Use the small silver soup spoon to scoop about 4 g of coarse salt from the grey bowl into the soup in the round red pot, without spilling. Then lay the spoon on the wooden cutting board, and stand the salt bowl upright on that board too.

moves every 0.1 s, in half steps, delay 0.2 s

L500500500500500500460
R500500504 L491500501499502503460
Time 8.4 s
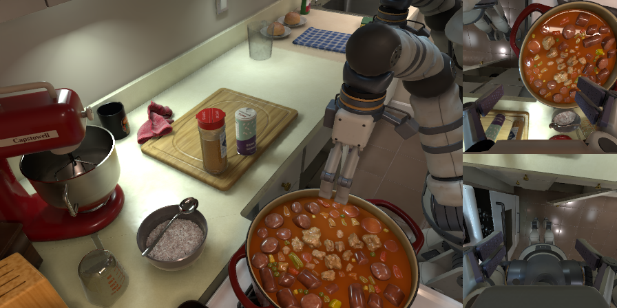C540 R585606446500600500550500587120e634579481 L545606362500600500451500413120e590580401

R503502512 L478498499499508506460
R509502525 L460496499496514509500
R512502535 L442494498496522512500
R518502548 L422494499494528518460
R519504557 L404492501493534523460
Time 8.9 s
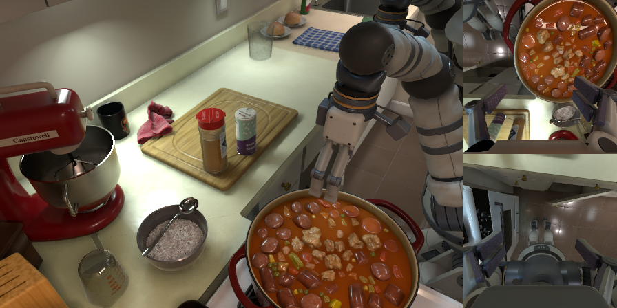C540 R586606449500600500550500587120e635579483 L539605362496600498445496416103e589580400

R521504564 L391492499491538527460e466506472
R522502566 L387494497492540529460e462508469
R523502568 L387502493492540529481e461510468
R523504568 L388510487492540529500e462510465
R523506568 L389518484492540529500e462512465
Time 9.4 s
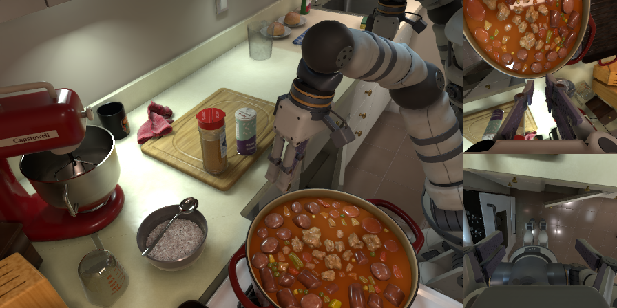C540 R592607465499600500550501587120e643580497 L513604361475597497424478439019e579581391

R521504564 L391526481493538526500e461516463
R520502558 L393532475493538526500e460520462
R518504552 L394536474493538526500
R514502541e511514526 L399540478492538529500
R511502529 L409542486492538529500
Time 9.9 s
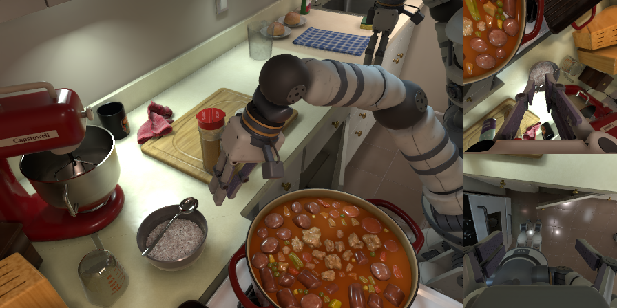C540 R597608479499600499549501587120e649582505 L489610357458591501415461465019e570584383

R506500517 L420548496492540529500
R503500508 L432552505490542530500
L447558514490542530500
L460560523491542531500
L469558526492540529500
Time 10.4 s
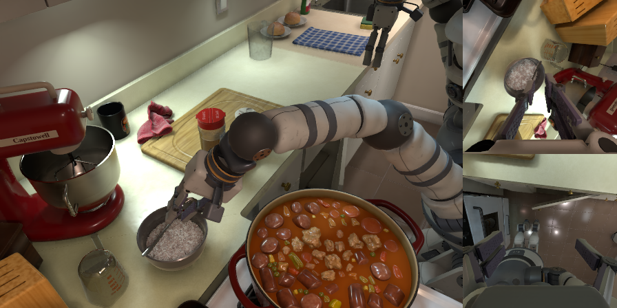C540 R598608485500600500550500587120e651585510 L468622356440579514421439500019e563590376

L475552525491534524500e500500488
L481540519494526518500e494504487
L485530514496520512500
L491516508498512508500
hold
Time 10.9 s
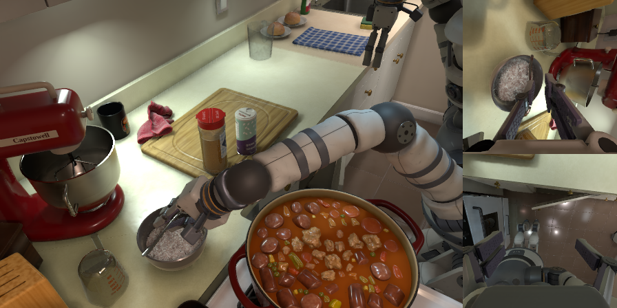C540 R598608485500600500550500587120e651585510 L463633361432569526435427522019e563590374

hold
hold
hold
L498512501
L495524503
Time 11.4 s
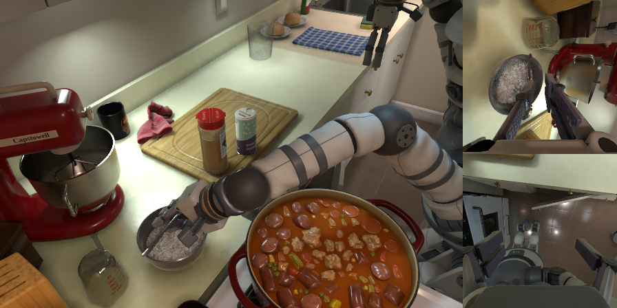C540 R598608484500600500550500587120e651584510 L462635362432567528437426525019e563590372

L489542505
L484550505
L483550506
L481542507
L480530510
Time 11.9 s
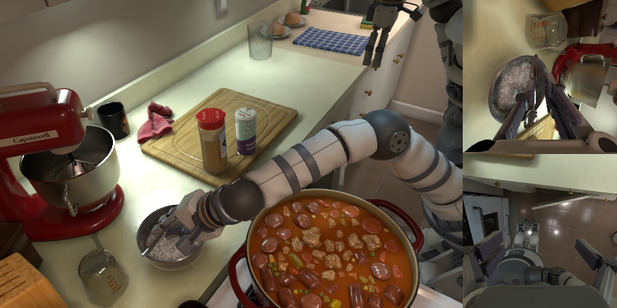C540 R598608484500600500550500587120e651584510 L459644363432567528437426525019e560593371

L479524508
L482518509
L487514506500502500482
L493506504
hold
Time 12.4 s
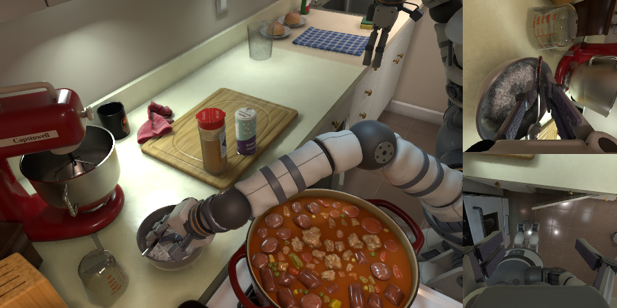C540 R598608484500600500550500587120e651584510 L455650365432567528437426525019e556597371

hold
hold
hold
hold
hold
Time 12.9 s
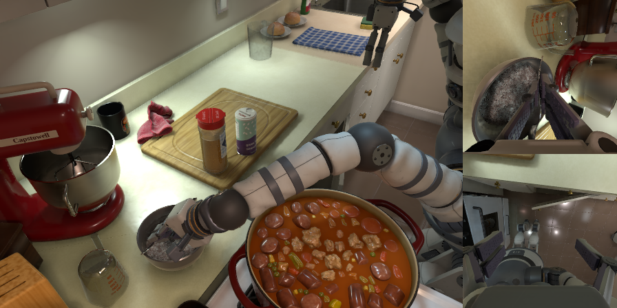C540 R598608485500600500550500587120e651584510 L454650365432567529438426525002e556598371

hold
L499502498e506496482
Le511492460
Le515490444
Le515494441
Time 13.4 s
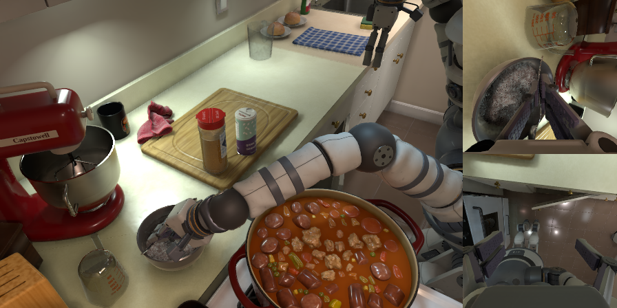C540 R598608485500600500550500587120e651584510 L454650365432567528438426526002e556598370

L500502500e512500440
Le510506444
Le508510445
Le507512451
Le505516455
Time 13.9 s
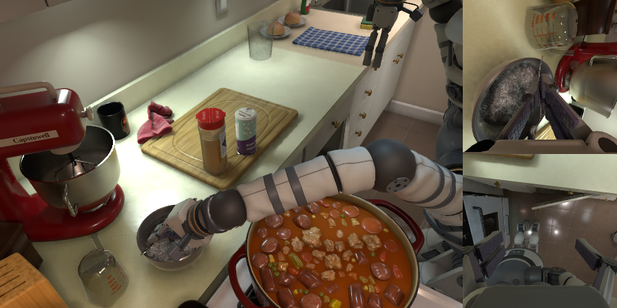C540 R598608485500600500550500587120e651585510 L454650365432567528438426525002e559597355

Le504518457
Le504522457
Le502524458
Le501528460
L500502500500500500500e501530460
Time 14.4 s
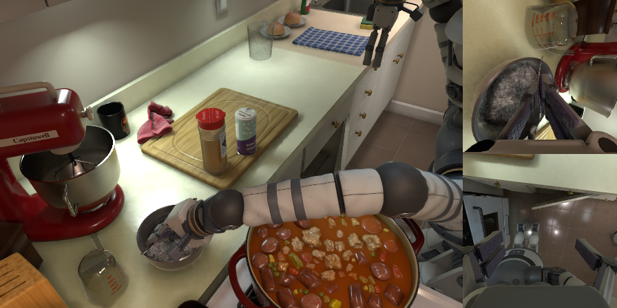C540 R598608485500600500550500587120e651585510 L454650365432567529438426525002e560601344

L500498500e502526468
L502492499500498500500
L506486501499494498500e506506487
L513478506496486500500e508516471
L518472503491474501500e508530460
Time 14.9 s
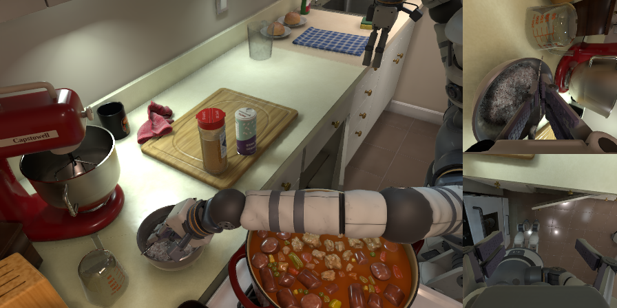C540 R598608485500600500550500587120e651585510 L454649365431567528437426525002e560606339

L522468501489460505500e505524471
L498498501500500500500
L500498500
hold
hold
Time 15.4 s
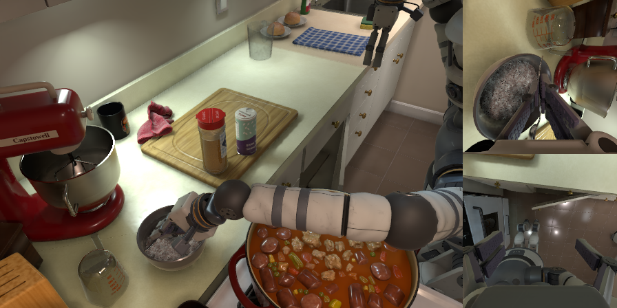C540 R598608484500600500550500587120e651585509 L456648366431568524436427523002e561607336

hold
L497496507498496501500
L493494516494490501500
L490488530489480502500
L487484539485472502500
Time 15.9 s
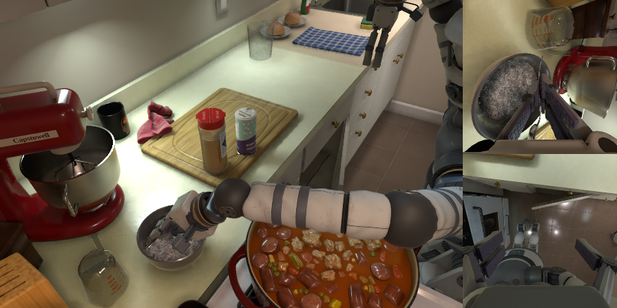C540 R598608484500600500550500587120e651585509 L455647366430568523436427523002e561606337

L484478543483468503500
L485476540482464504500
L490474530481464507500
L496472519480462510500
L500472504481462512500
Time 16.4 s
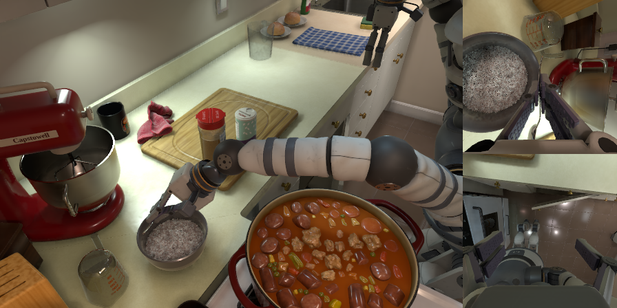C540 R598608484500600500550500587120e651585509 L452642376426567493433427515002e559595363

L504474495484464512500
L507474489484464512500
L508474486482464513500e499512562
L507474489484466512500
L505476490486468511500
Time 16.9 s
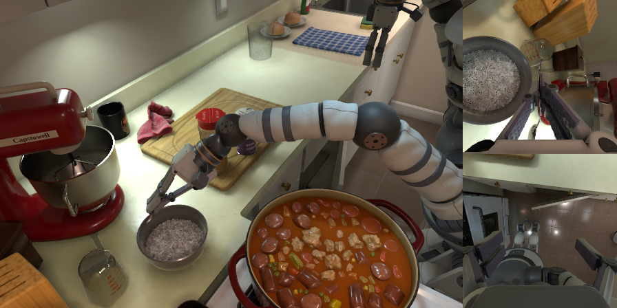C540 R598608484500600500550500587120e651585509 L453636375427556461438422506002e560594383

L505482492488476507500
L504488495492482505500
L502494496495490503500
hold
hold
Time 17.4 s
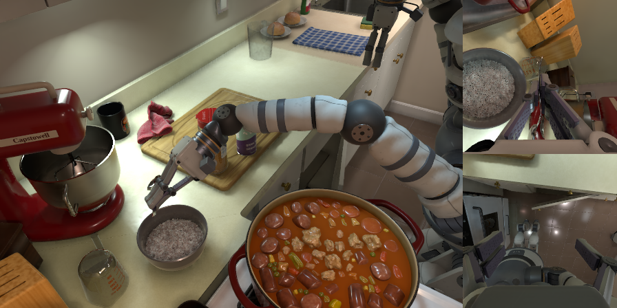C540 R598608485500600500550500587120e651585509 L454631373432547443442419502002e559598390

hold
L508500495496496500500
L519502486489490502500
L534502472480482503500
L544502461476476503500
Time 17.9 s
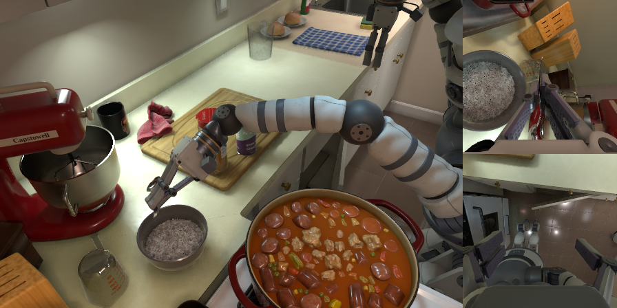C540 R598608484500600500550500587120e651585509 L455631372434544439443418503002e559598392

L551500457472470504500
L554502457472470504500
L560504460469470503500
L565506464467470504500
L571510470466472502500
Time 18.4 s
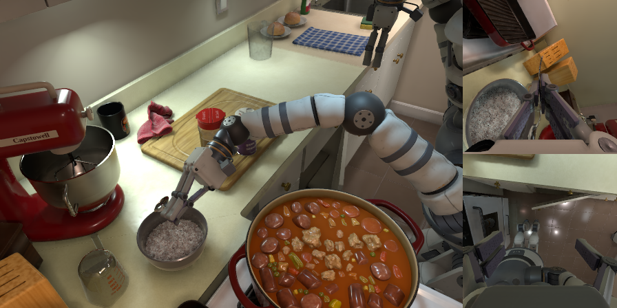C540 R598608485500600500550500587120e651585509 L467632362448526419444418509002e562600401

L574512475466474502500
L568518481471478502500e509522537
L554522485476482503500e502526529
L531532493485488502500e492528517
L509536499492494503500
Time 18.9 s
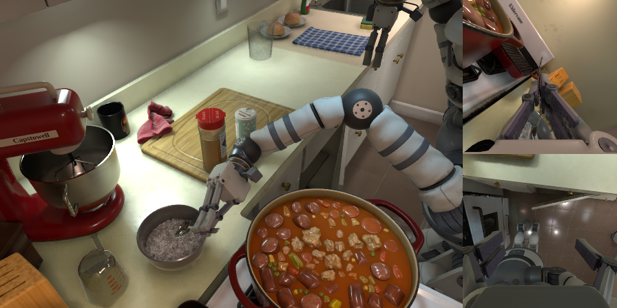C540 R598608485500600500550500587120e651585509 L482635357463504407444420519002e565603410

L494536506
L486532508499502503500
L483524511501504506500
L482520513501504509500
L482516513503504508500
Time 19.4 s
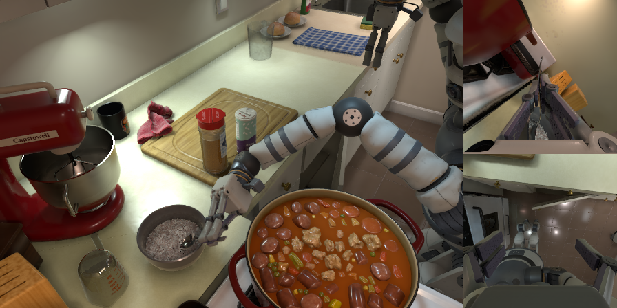C540 R598608484500600500550500587120e651585510 L483643358466498406446419521002e562611413

L482514513504504510500
L481510512506504513500
L483506511508504516500
L488500507512504523500
L492494505517502527500
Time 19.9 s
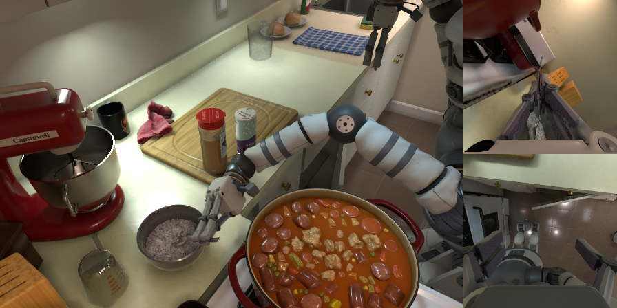C540 R598608484500600500550500587120e651585510 L479646361464498407453414520002e560615413

L497490502520500532500
L500490500522500536500
L502488499520502537500
L503486498520502537500
L503484498522500536500
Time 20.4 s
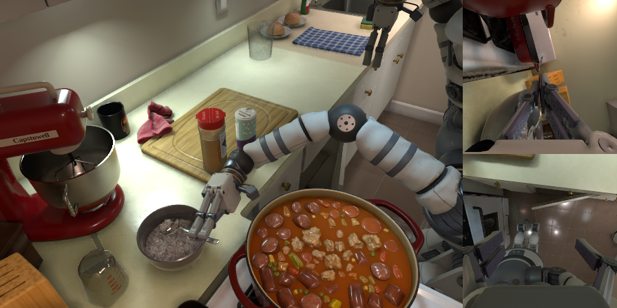C540 R598608484500600500550500587120e651585509 L477644361462503408480402505002e560614413

L502482499522500536500
L500478500520500537500e510480496
L498472501519500538500
L495468503520500537500
L493464504520500537500
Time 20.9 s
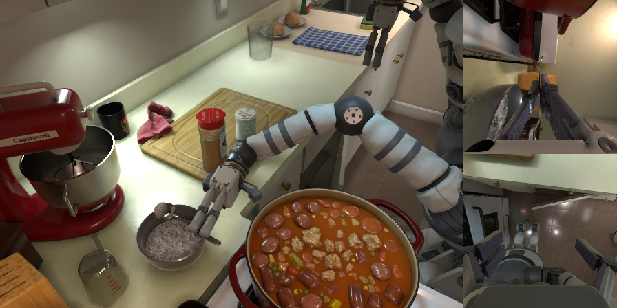C540 R598608484500600500550500587120e651584509 L478640361460507409508401489002e563610413

L493462504519500535500
L493464504517498534500
L493472504514500529500
L495480503511500521500
hold
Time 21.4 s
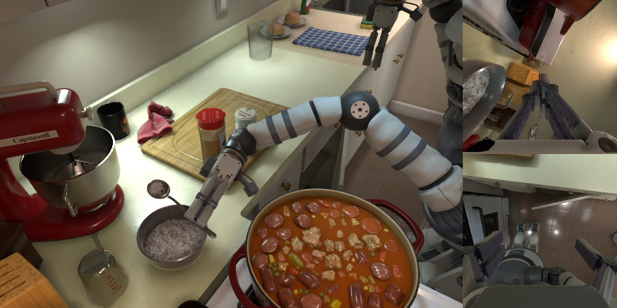C540 R598608484500600500550500587120e651584510 L476631362458509410537411474002e565606413

hold
hold
hold
hold
hold
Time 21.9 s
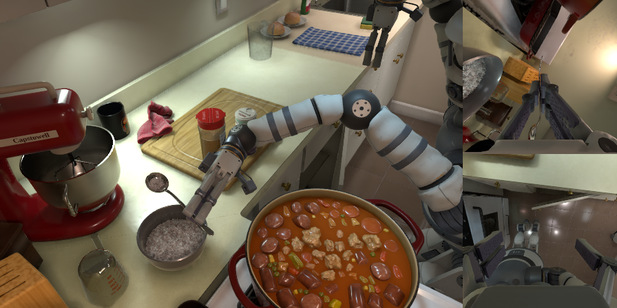C540 R598608485500600500550500587120e651584510 L476630362458510410542414471002e565606413

L503500498497500495500
L505502497494500487500
L508504495491500478500
L512506493488498470500
L515506490485498465500
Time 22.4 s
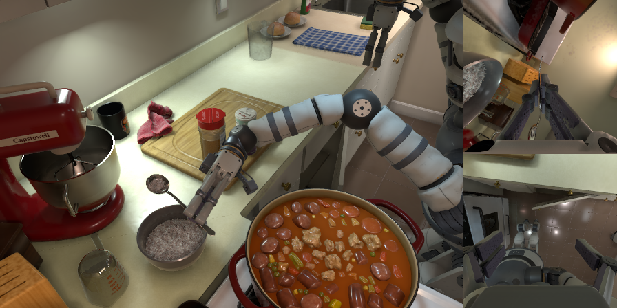C540 R598608485500600500550500587120e651584510 L476630362458510410537411473002e565605413

L515506490486498462500
L515508490486500462500
L514508489486500462500
L514506489484498463500
L515506490484498463500e498492489
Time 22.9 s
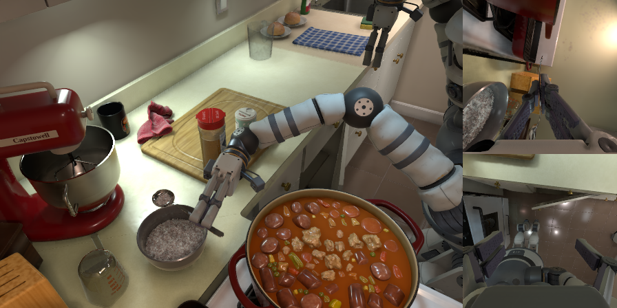C540 R598608484500600500550500587120e651584510 L480632360462511408505401486002e566603412

L515506490485498465500
L515506490485500465500
L514508492486500462500
L512506493484498463500
L508504495482498464500
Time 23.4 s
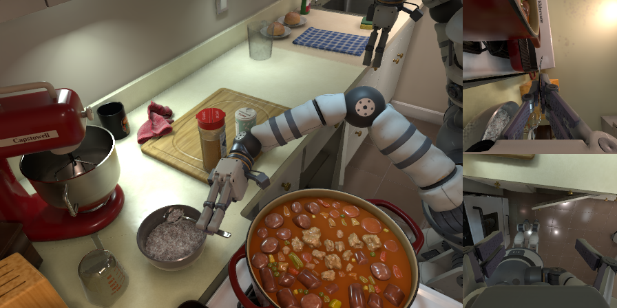C540 R598608484500600500550500587120e651584510 L484633357466510407474403499002e566602410

L507504496481498465500
L505506497482498467500
L503508498481498469500
L500516500485498476500
L498524501490500485500
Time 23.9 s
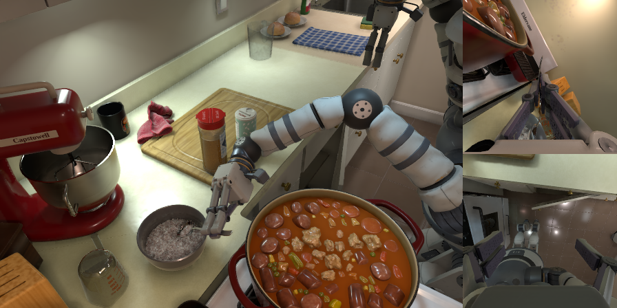C540 R598608484500600500550500587120e651584510 L485635356470505405447416512002e564604410

L495532503
L492534505498502501500
L486532508
L485528510500502504500
L483522511501504506500
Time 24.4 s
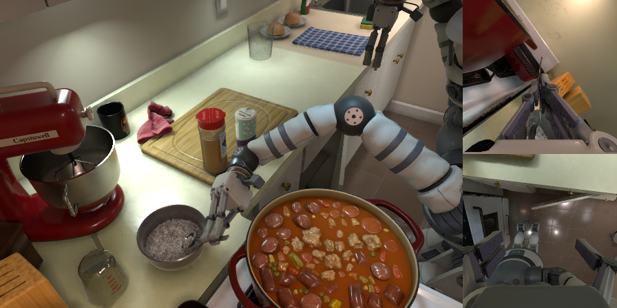C540 R598608484500600500550500587120e651584510 L484641357470502405442420517002e562608411

L484518512503504508500
L482512513504504510500
L482512513505502508500
L483506511508504514500
L486502508512502519500
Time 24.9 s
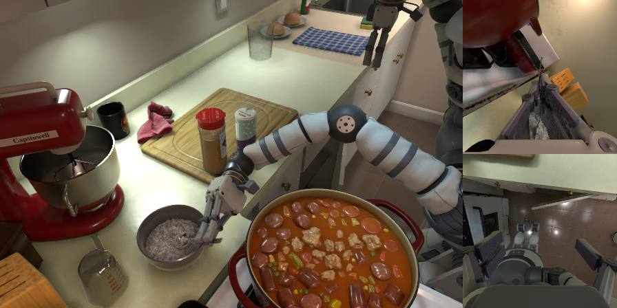C540 R598608485500600500550500587120e651584510 L480646360468502405448416516002e559615411

L490496506514502527500
L493492504519500531500
L498488501518502533500e507478496
L502484499519502535500e511476498
L503486498519502535500e513478502
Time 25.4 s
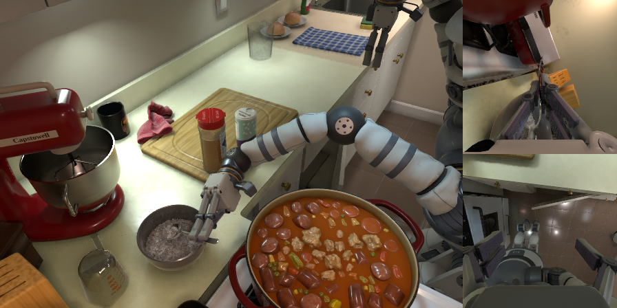C540 R598608485500600500550500587120e651584510 L477645361466506406465407506002e559615411

L503486498519500538500e514482503
L503486498518500536500
L502482499518500536500
L498474501518502536500
L498472501516500537500
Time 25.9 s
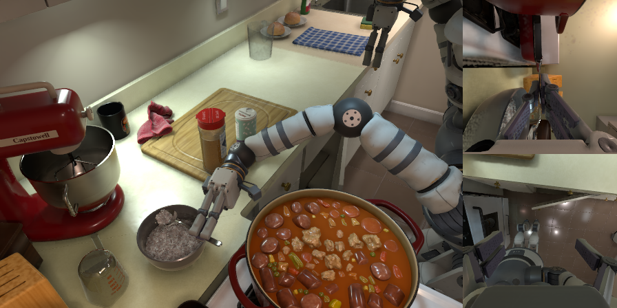C540 R598608484500600500550500587120e651585509 L478641361462510408498401490002e562609411

R500500500 L495468503517500539500
L493466504517498539500
L493464504516498537500
L493466504514500534500
L495472503511500529500
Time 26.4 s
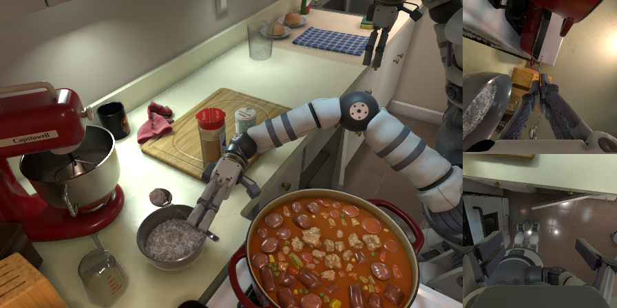C540 R598608484500600500550500587120e651585509 L477634362459511409529407476002e564606412

L497480502508500521500
hold
L498496501500500504500
L500500500
hold
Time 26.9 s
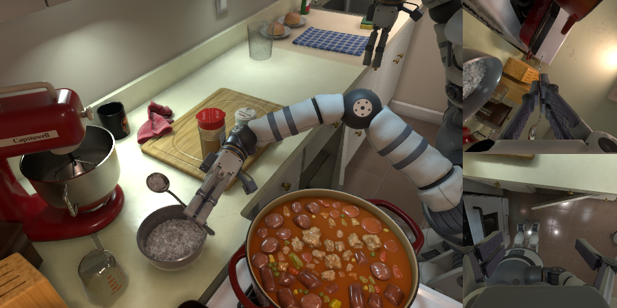C540 R598608484500600500550500587120e651585509 L476630362458510410542414471002e566605412

hold
hold
hold
hold
L497494495501506497500
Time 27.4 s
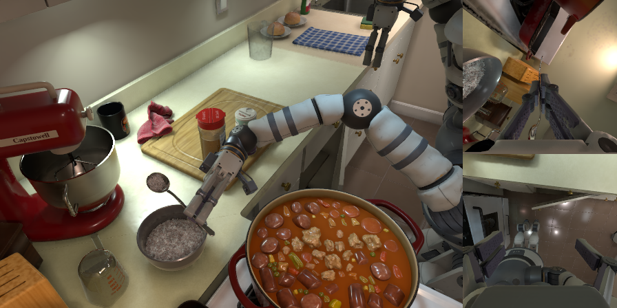C540 R598608484500600500550500587120e651585509 L476630362458509410543414471002e565605413

L494486490500512496500
L492476484499520491500
L489468479497526488500
L486460473497534483500
L483454466497542480500
